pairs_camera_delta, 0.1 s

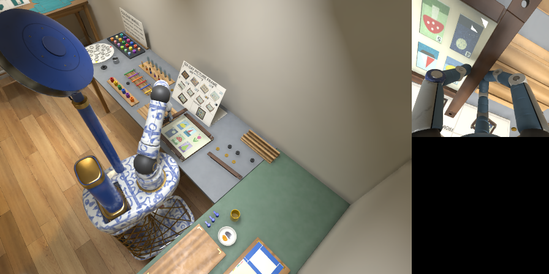R -257 -128 1670, 7 66 74, -61 -56 56, 18, tips 0 -25 146, 7 11 142, -6 11 141. Base. Camera 2186, 0 -59 -81

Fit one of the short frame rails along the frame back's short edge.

position x=+1 y=+9 z=+17 rotation rx=+0.5 ry=-1.3 rz=-1.8 grip=-15 thumb thumb_x=+0 thumb_y=+20 thumb_z=-9 index index_x=-9 index_y=-12 index_z=-8 middle middle_x=+9 middle_y=-12 middle_z=-8
